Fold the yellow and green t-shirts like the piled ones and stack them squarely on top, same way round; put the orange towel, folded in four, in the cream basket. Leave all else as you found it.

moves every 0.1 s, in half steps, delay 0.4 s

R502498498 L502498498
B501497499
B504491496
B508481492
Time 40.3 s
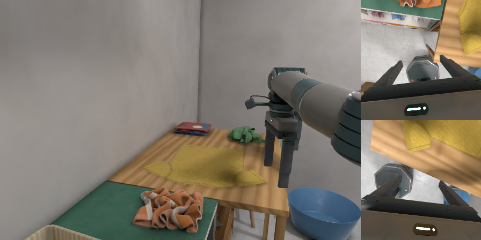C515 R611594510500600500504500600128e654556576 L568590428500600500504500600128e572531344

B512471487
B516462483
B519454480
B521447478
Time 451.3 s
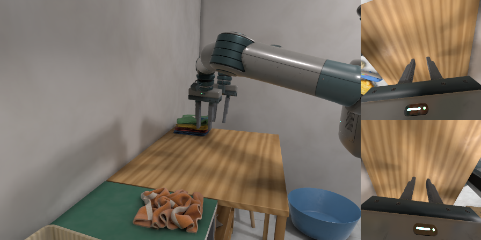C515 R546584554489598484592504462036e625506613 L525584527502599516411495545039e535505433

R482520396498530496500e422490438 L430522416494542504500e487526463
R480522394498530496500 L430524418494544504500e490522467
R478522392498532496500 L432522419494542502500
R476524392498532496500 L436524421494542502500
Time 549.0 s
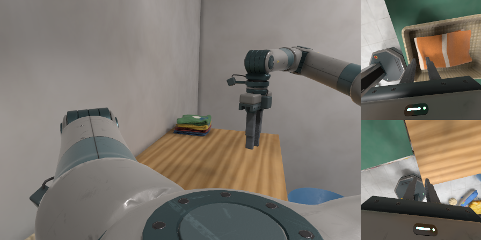C515 R559578457500600500566500575028e618510518 L470600344505600498408505538034e504530268

L495412490502508502500
L497430490502508502500
L498456494
hold
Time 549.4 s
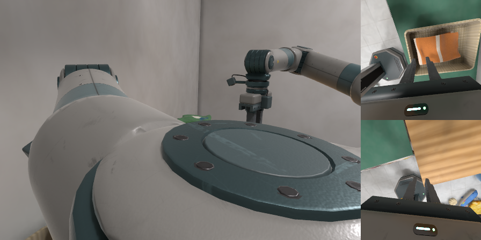C515 R559578457500600500566500575028e618510518 L468584344501600499408502539034e504522268

hold
hold
hold
R504496498500500500540 L518496495500504500540
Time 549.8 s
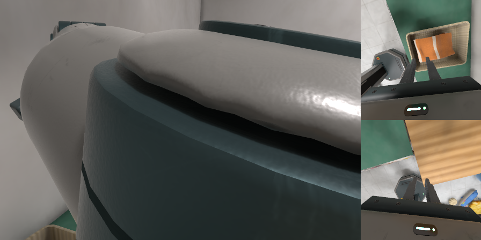C515 R559578457500600500566500575028e618510518 L467571342500600500410500543034e506516267

R504494498500500500540 L535494489500508500540
R508492497500500500540 L561490483500514500540
R510490497500500500540 L582486476500518500540
R512488495500500500540 L596484473500520500540
R512488497500500500522 L600482472500522500525
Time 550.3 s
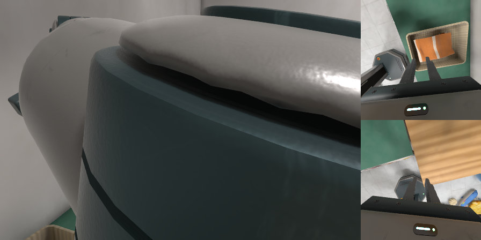C515 R559578457500600500566500575037e618510518 L468571342500600500410500544034e506516267

R510488497 L602482472498522498500
R510488497 L603484470498522498500
R510488497 L602484472498524498500e521488459
R510488497 L603484470500524498500
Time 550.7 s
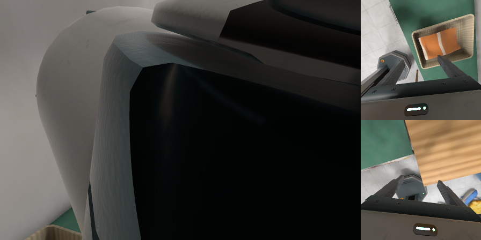C515 R560577457500600500567500575117e619510518 L477569340499600500414499550113e508515260

R512488497 L604482472500524498500
R512488497 L602484472500522498500
R510490497 L588486475498518498500
R508492497 L570488479498514498500
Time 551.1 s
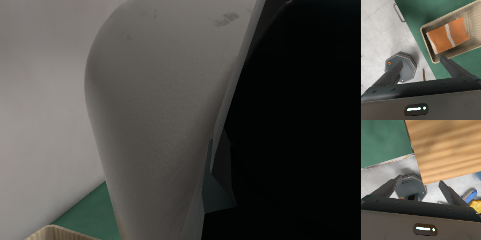C515 R562575456500600500566500575128e620510518 L494566335499600500421499562128e512514253

L543492487498510498500
hold
L510498497500502498500
hold
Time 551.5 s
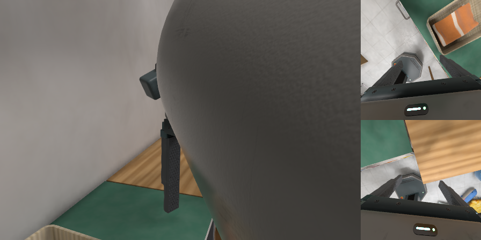C515 R563574456500600500566500575128e621509518 L510564331499600500430499571128e515512247

hold
hold
hold
hold
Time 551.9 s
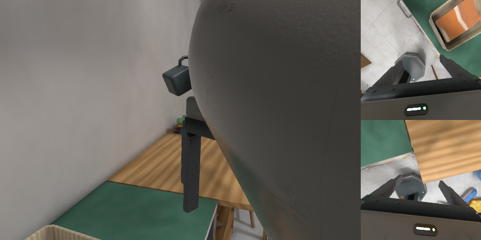C515 R564573456500600500567500575128e621509518 L515563329499600499433500574128e516512246

hold
hold
hold
hold
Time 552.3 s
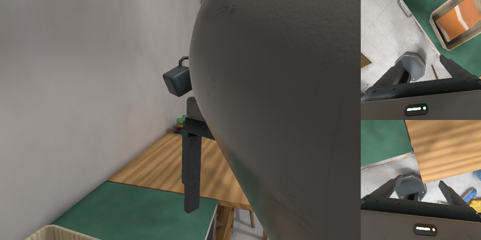C515 R564573456500600500566500575128e621509518 L516563329500600499433500574128e516512246

hold
hold
hold
hold
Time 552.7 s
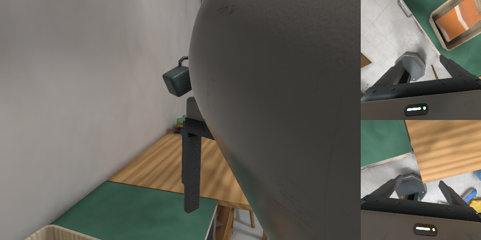C515 R564573456500600500567500575128e621509518 L516563329500600499433500574128e516512246

done
